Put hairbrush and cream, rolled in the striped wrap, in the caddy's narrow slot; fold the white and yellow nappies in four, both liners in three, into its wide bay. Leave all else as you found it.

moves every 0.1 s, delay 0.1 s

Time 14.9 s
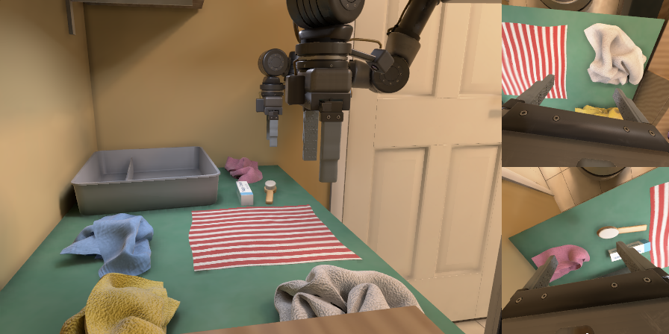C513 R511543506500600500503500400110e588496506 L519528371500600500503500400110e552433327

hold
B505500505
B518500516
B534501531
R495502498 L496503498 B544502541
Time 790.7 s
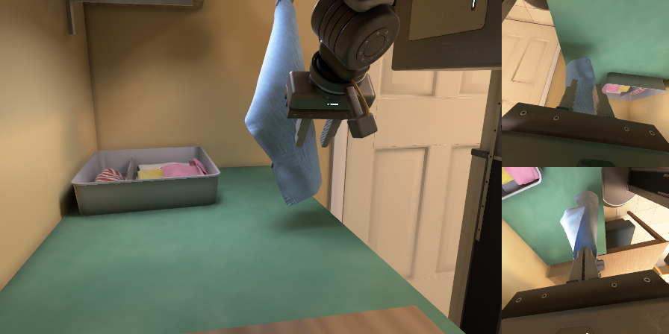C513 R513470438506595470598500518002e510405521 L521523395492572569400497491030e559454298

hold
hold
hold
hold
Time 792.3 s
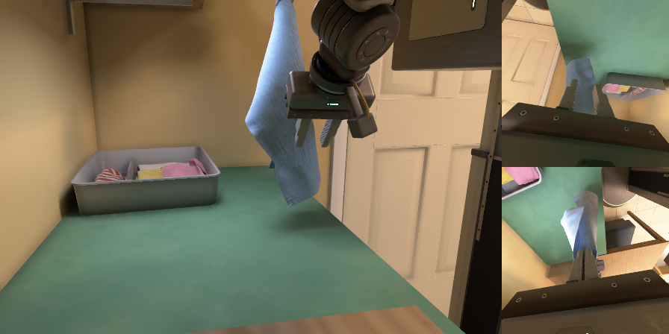C513 R513470438506595470598500518002e510405521 L521523395492572569400497491030e559454298

hold
hold
hold
hold
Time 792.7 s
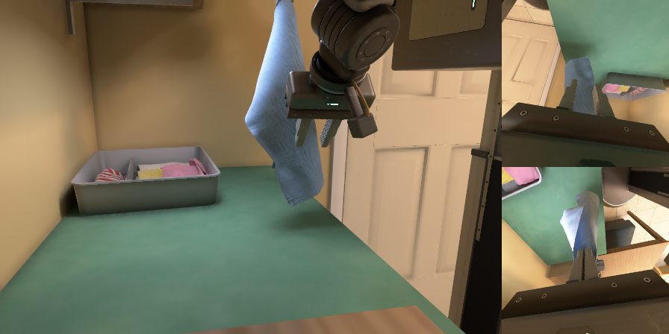C513 R513470438506595470598500518002e510405521 L521523395492572569400497491030e559454298

hold
R500500500501497502500
R499500500502494504500
R498500500503490506500e505487493
R497500500503487508500e509481492
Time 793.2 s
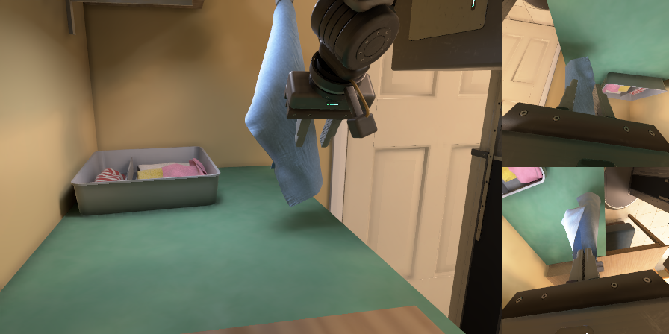C513 R513470438504596471597503523002e510405520 L521523395492572569400497491030e559454298

R496500500504486509500
R496500500504486510500
R496500500504486510500
R496500500504485509500
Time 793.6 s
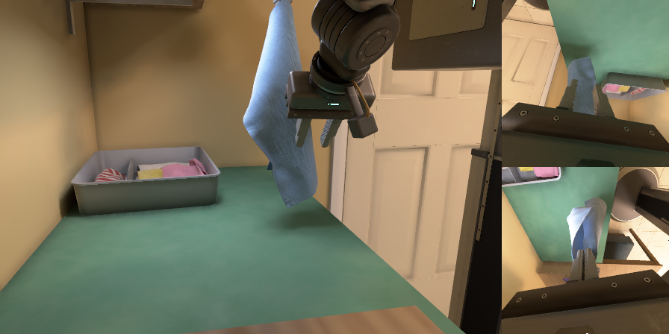C513 R511470438497597476591512541002e513398517 L521523395492572569400497491030e559454298

R496500500504485509500
R496500500504486509500
R496500499504486510500
R496500499504486510500
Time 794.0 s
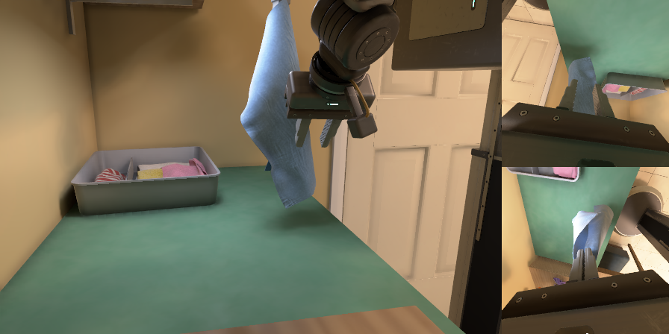C513 R510470438490598480579520558002e514396513 L521523395492572569400497491030e559454298

R496500499504485510500
R496500500504485509500
R495499500504486509500e507490493
R495499500504486509500e511486493
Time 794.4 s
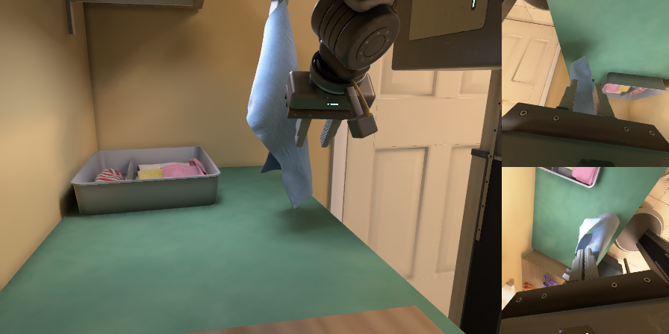C513 R508470438481597483563525573002e516393510 L521523395492572569400497491030e559454298

R496499499504486510500e513483493
R497499499504485509500e510487494
R496499498504485509500
R496499499504486509500
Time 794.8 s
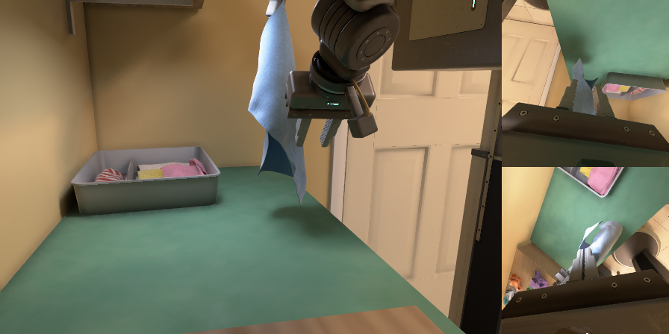C513 R506469437471594483542528587002e520387507 L521523395492572569400497491030e559454297

R496500499504486510500
R496499499504486510500
R496499499504485509500
R496499499504485509500
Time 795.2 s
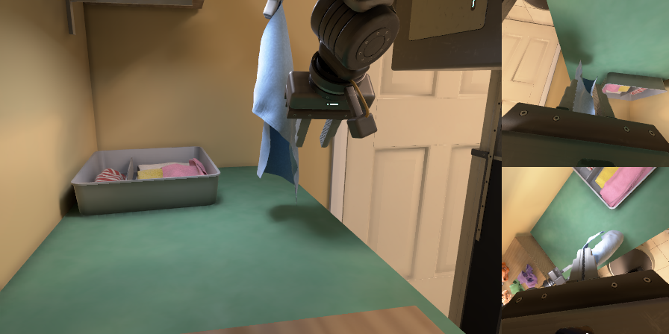C513 R504469437463591482521527594002e521386506 L521523395492572569400497491030e559454298

R496499499504486509500
R496499498504486509500
R496499498504486509500
R496499498504485509500e502498499
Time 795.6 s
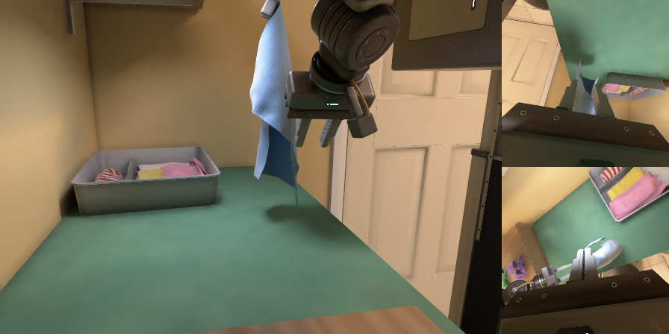C513 R503469436456587479499523597002e521386505 L521523395492572569400497491030e559454298

R496499498504485510500e502498500
R497499498504485510500e501499500
R497499498504486509500
R497499498504486509500
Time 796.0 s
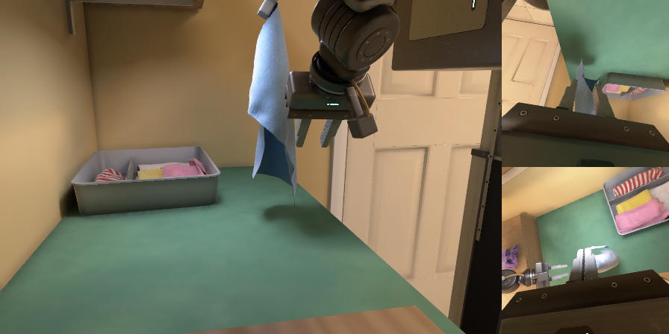C513 R502469435450583475480517596002e522385505 L521523395492572569400497491030e559454298

R496499498504486509500
R496499498504486509500
R497499499503488508500
R498499499502491506500
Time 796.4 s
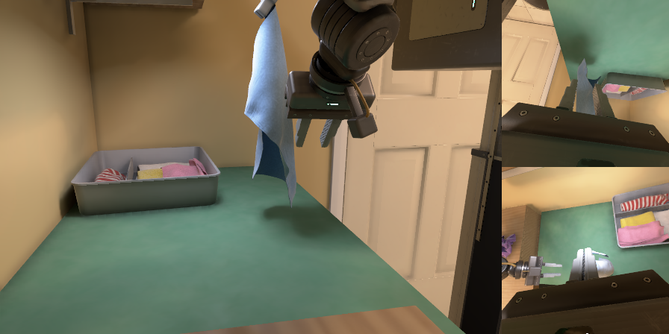C513 R500468434446578470461508592002e521386506 L521523395492572569400497491030e559454298

hold
hold
hold
hold
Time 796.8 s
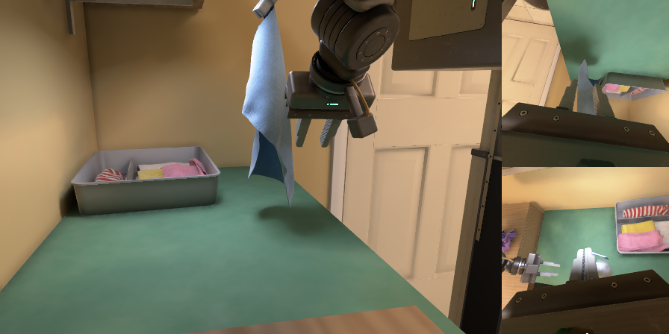C513 R500468434444576467455506589002e520387507 L521523395492572569400497491030e559454298

hold
hold
hold
hold
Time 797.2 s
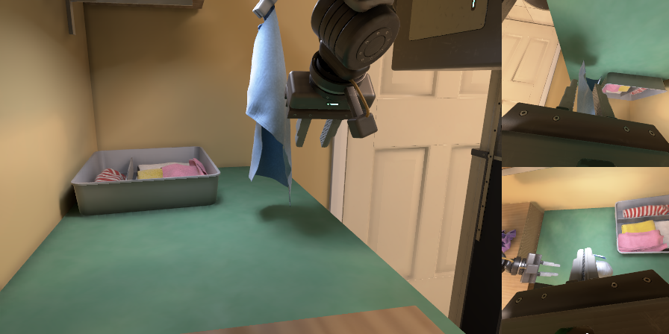C513 R500468434444576468456506589002e520387507 L521523395492572569400497491030e559454297

hold
hold
hold
hold
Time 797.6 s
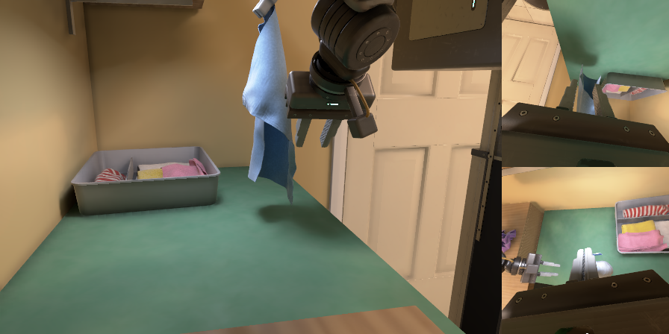C513 R500468434444576468456506589002e520387507 L521523395492572569400497491030e559454298

hold
hold
hold
hold
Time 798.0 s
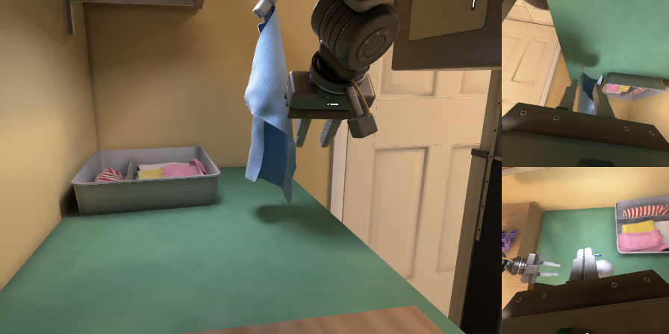C513 R500468434444576468456506589002e520387507 L521523395492572569400497491030e559454298

hold
hold
hold
hold
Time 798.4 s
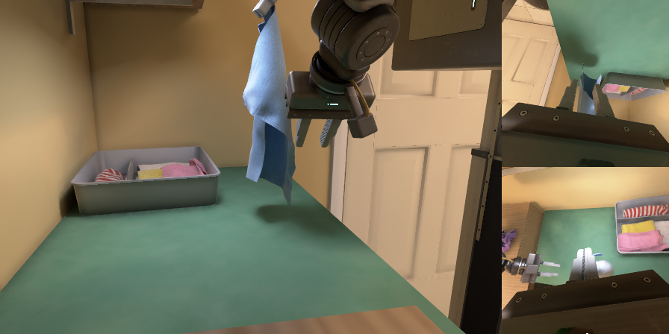C513 R500468434444576468456506589002e520387507 L521523395492572569400497491030e559454298

hold
hold
hold
hold
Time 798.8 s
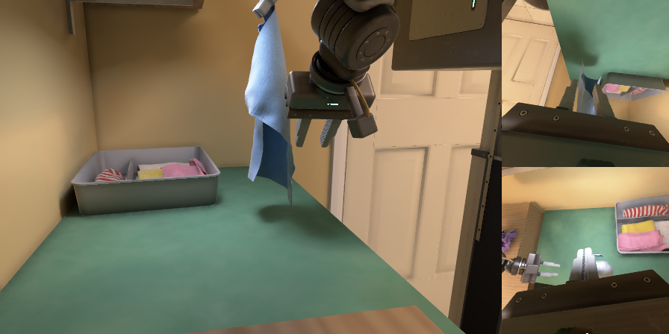C513 R500468434444576468456506589002e520387507 L521523395492572569400497491030e559454298

hold
hold
hold
hold
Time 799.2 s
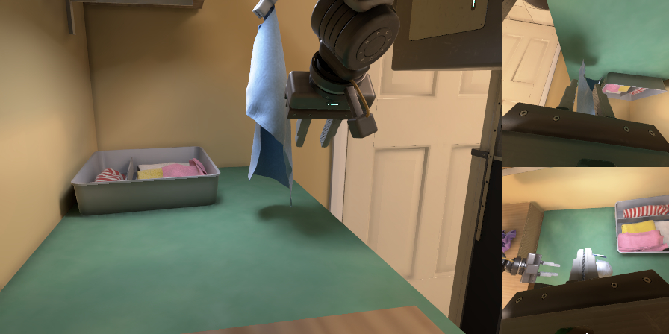C513 R500468434444576468456506589002e520387507 L521523395492572569400497491030e559454298

hold
hold
hold
hold
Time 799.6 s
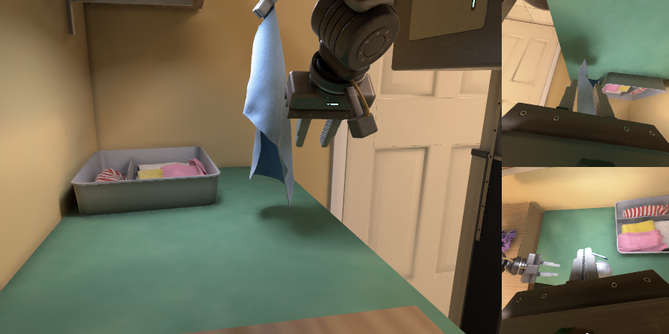C513 R500468434444576468456506589002e520387507 L521523395492572569400497491030e559454298

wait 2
R501500500502496500500
R501500499503493501500
R501500499505488501500
R502500500506485502500
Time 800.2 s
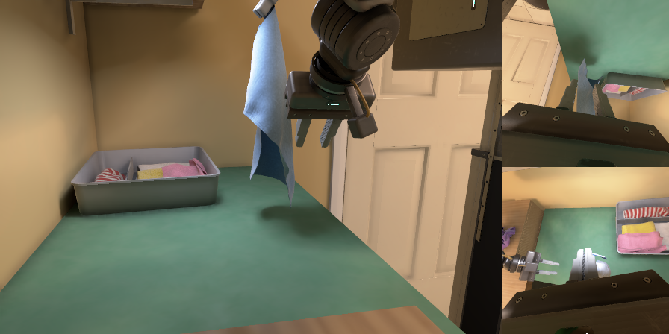C513 R500468434446577466450503587002e519388509 L521523395492572569400497491030e559454297

R502499500507484502500
R503500500507484502500e499504513
R503500499507484501500
R503500499507483501500
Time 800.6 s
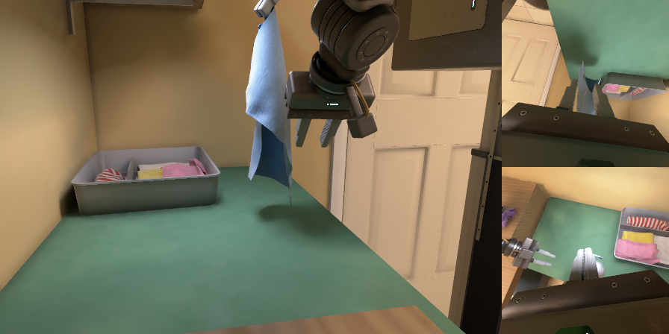C513 R501468434451579463435495576002e519390513 L521523396492572569400497491030e559454297

R502499499507483502500
R502500500507483502500
R502500500507483502500
R503500500507483501500
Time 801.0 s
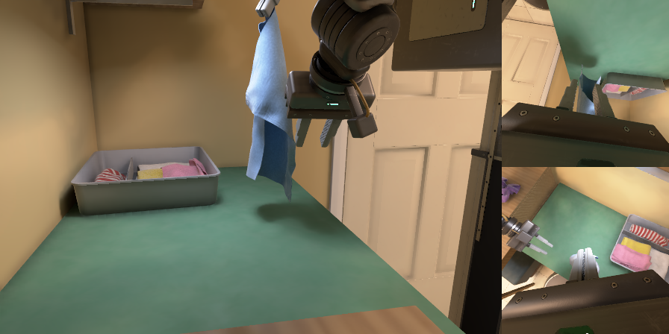C513 R501468433457581460420487559002e518392517 L521523395492572569400497491030e559454297

R503500499507484501500
R503500500507484502500
R502500500507484502500e500500504
R502500500507483502500
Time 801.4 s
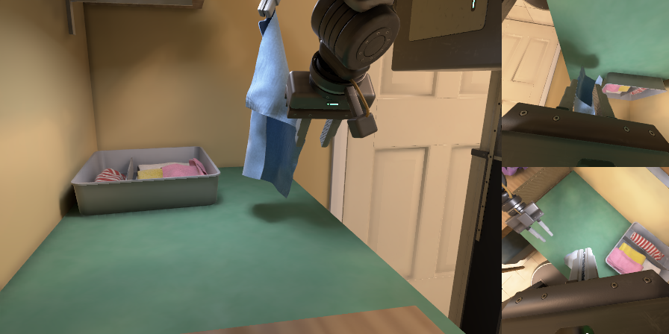C513 R503468433465585460409480536002e517394520 L521523395492572569400497491030e559454297

R502500500507483502500
R503500501507483501500
R503500500507484501500
R503500500507484502500
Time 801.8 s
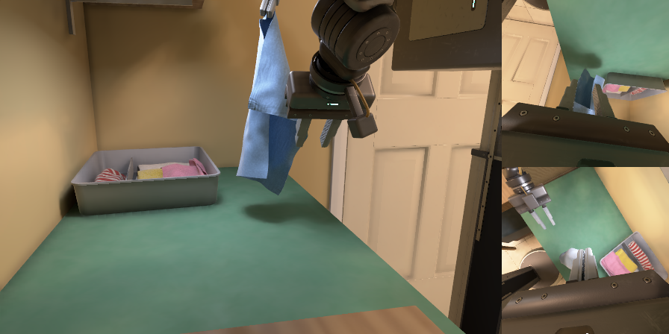C513 R503469433471587461404476515002e517394520 L521523395492572569400497491030e559454297

R502500500507484502500
R502500500506483502500
R502500500506483502500
R502500500505483502500e501498499
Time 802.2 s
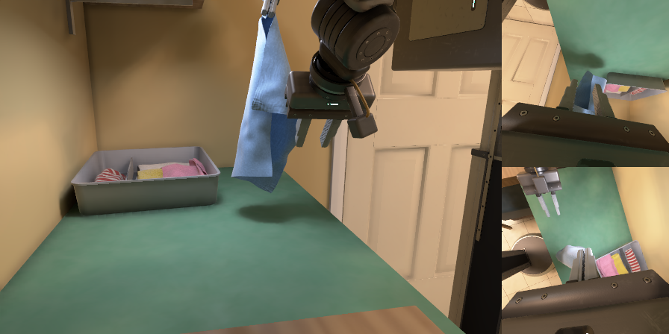C513 R504469433479591463404473489002e516394519 L521523395492572569400497491030e559454297

R503500500504483503500
R503500500504483503500
R503500500504483503500
R502500500504483502500
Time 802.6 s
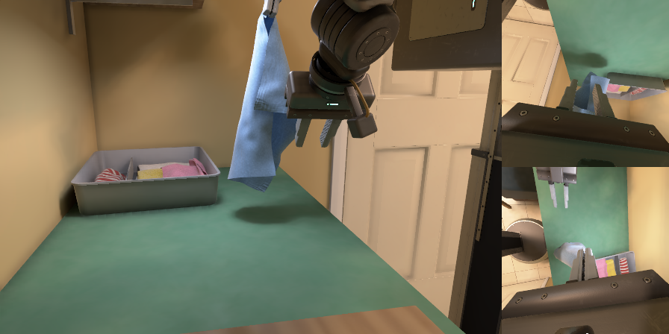C513 R505469433483592464410471469002e517394519 L521523395492572569400497491030e559454297

R502500500504482502500
R502500500504482502500
R502499499504483502500
R503500499504483503500
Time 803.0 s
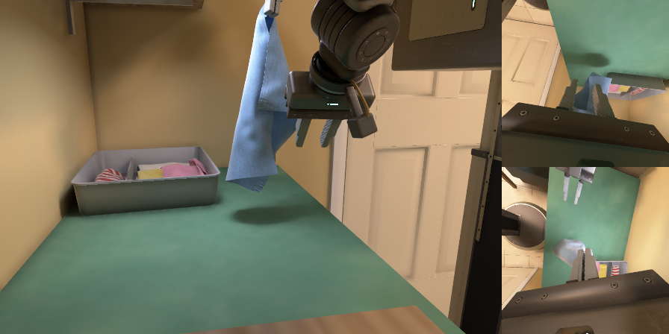C513 R506469433488593466421471447002e516394519 L521523395492572569400497491030e559454297

R503500500504483503500
R502500500504482503500e503495495
R502499500504483502500
R502500500504483502500
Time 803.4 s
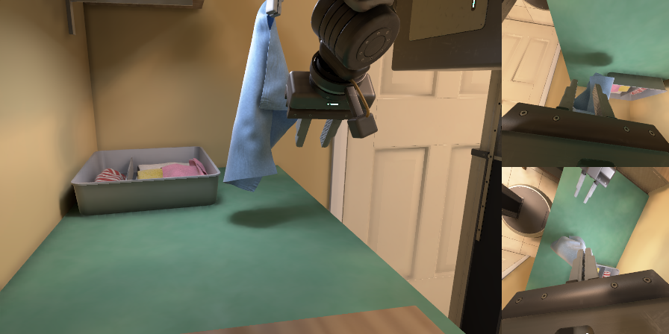C513 R507469433493595469439472426002e517392516 L521523395492572569400497491030e559454297

R502500500504483502500
R502500500504482503500
R502500500504482503500
R502499500504483503500
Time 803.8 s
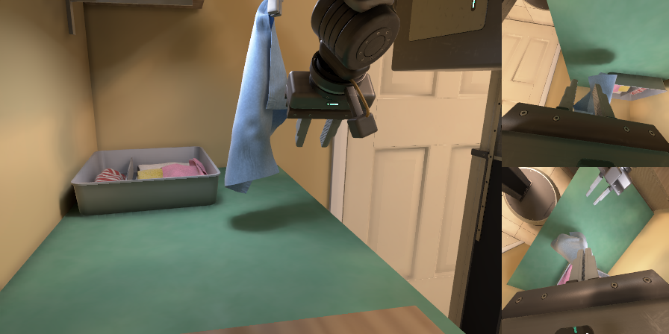C513 R507469433497596472456474414002e518391514 L521523395492572569400497491030e559454297

R502500501504483502500
R502500500504483502500
R502500500503486502500
R501500500503489502500
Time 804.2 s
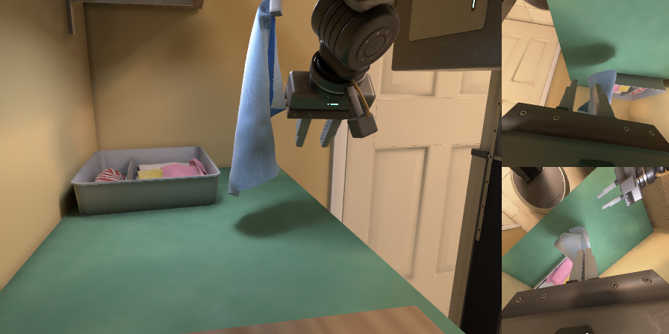C513 R508469433500597478480478405002e519389510 L521523395492572569400497491030e559454297

hold
hold
hold
hold
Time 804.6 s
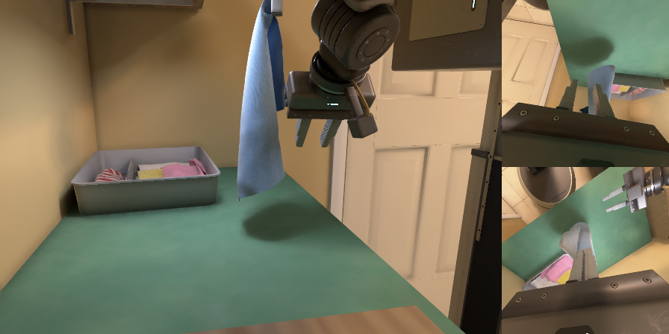C513 R508469433500598480487480403002e519389509 L521523395492572569400497491030e559454297

hold
hold
hold
hold
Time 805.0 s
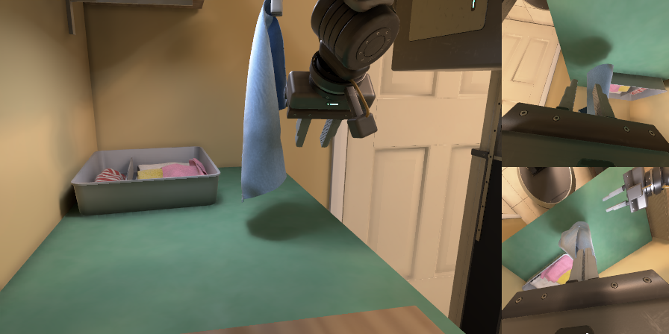C513 R508469433500598480487480403002e519389509 L521523395492572569400497491030e559454297

hold
hold
hold
hold
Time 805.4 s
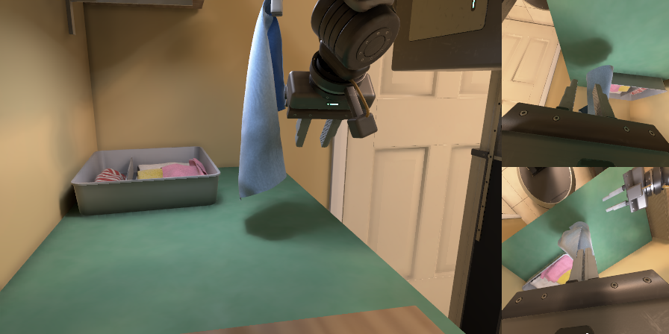C513 R508469433500598479487480403002e519389509 L521523395492572569400497491030e559454297

hold
hold
hold
hold
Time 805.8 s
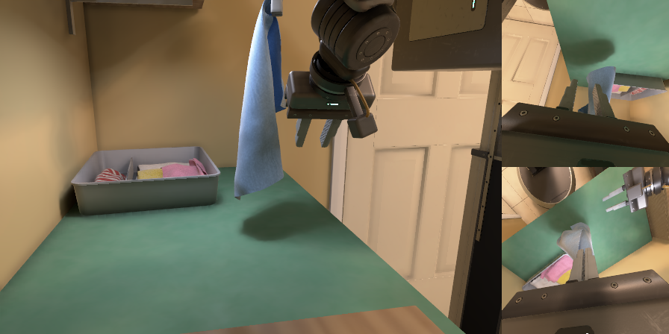C513 R508469433500598479487480403002e519389509 L521523395492572569400497491030e559454297

hold
hold
hold
hold
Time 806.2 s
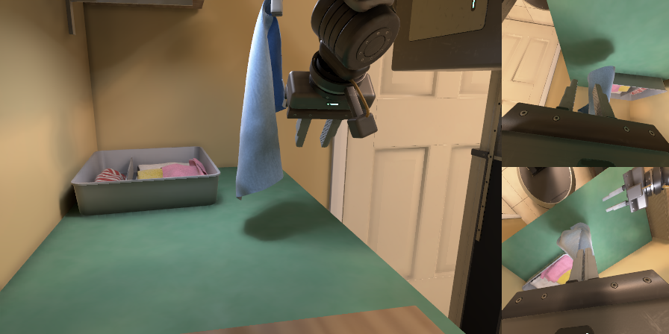C513 R508469433500598479487480403002e519389509 L521523395492572569400497491030e559454297

hold
hold
hold
hold
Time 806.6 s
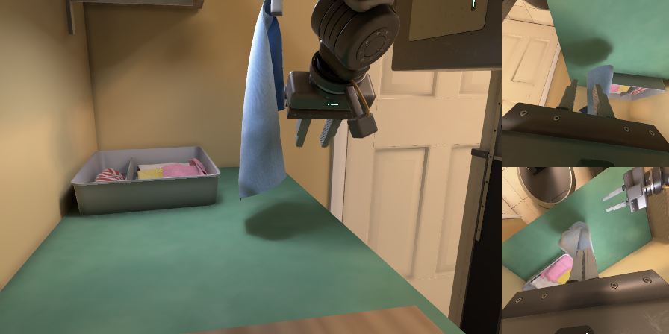C513 R508469433500598479487480403002e519389509 L521523395492572569400497491030e559454297

hold
hold
hold
hold
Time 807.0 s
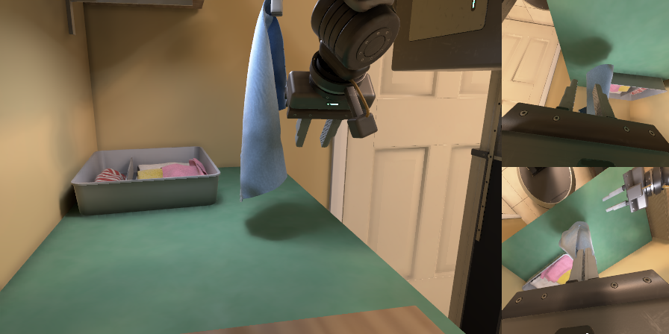C513 R508469433500598479487480403002e519389509 L521523395492572569400497491030e559454297

hold
hold
hold
hold
hold
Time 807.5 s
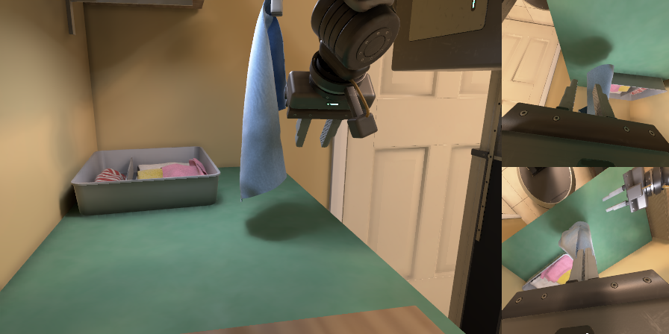C513 R508469433500598479487480403002e519389509 L521523395492572569400497491030e559454297

hold
hold
hold
hold
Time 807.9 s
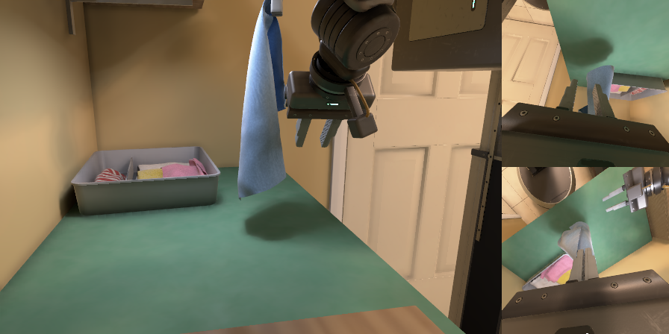C513 R508469433500598479487480403002e519389509 L521523395492572569400497491030e559454297

hold
hold
hold
hold
L498496504502500500500
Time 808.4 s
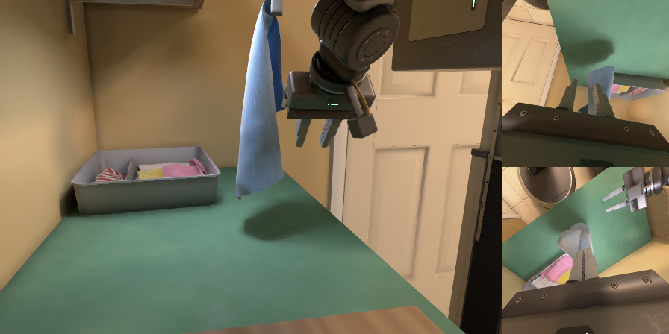C513 R508469433500598479487480403002e519389509 L521523395492572569400497491030e559454297

L496493509504501500497e496498503
L493488515507501500500
L491485519510502500500
R500500501 L490483521511502500500
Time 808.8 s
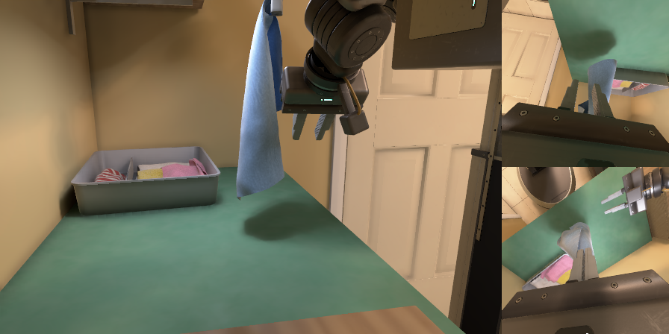C513 R508469433500598479487480403002e519389509 L518519400493566575400498493027e557454299

L489483521511502501496
L490483522511502501500
L491484522511502500500
L492485523511502500500
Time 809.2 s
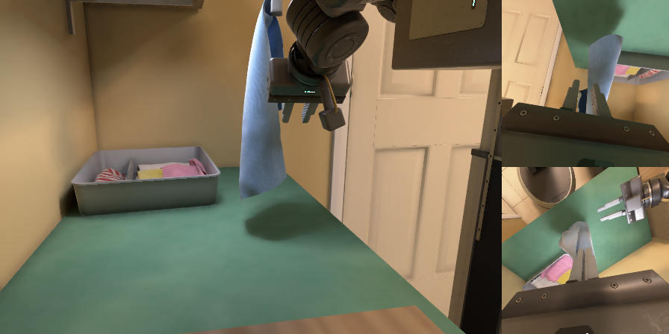C513 R508469433500598480487480403002e519389509 L515513408495556583400498495023e555457301

L493488524511502500500
L495490526510502500500
L497492526509502499497e489512512
L498493522508501499500e490509511
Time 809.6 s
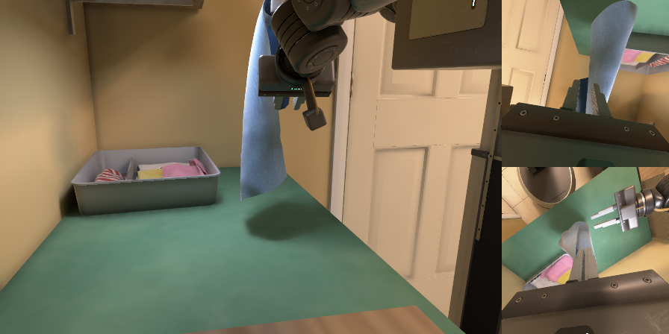C513 R508469433500598480487480403002e519389509 L512509417498544590400499498023e552461304

L499496516506501499500
L499498509
L500499503
hold
